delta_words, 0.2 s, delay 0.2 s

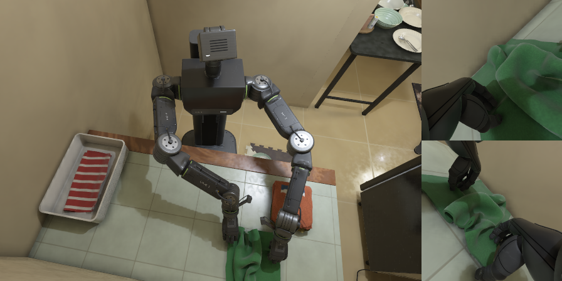R 112 1029 116, 1 100 -5, 6 -5 -100, 55, tips 12 5 105, 18 73 105, 3 73 105, -10 74 102, -23 74 92. L 265 1034 37, 0 100 0, 15 0 99, 15, tips 13 -27 104, 17 -54 105, 3 -55 105, -10 -50 102, -24 -51 92. Base. Camera 1909, 2 89 46, 100 -2 0

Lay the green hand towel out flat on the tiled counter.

R right 1 down 8 tipaway 0 close 1t500500500i500500500m500500500r500500500l499501500 L down 1 tipaway 0 open 2t500501500i500498501m500500500r500500500l500500500 B500500500
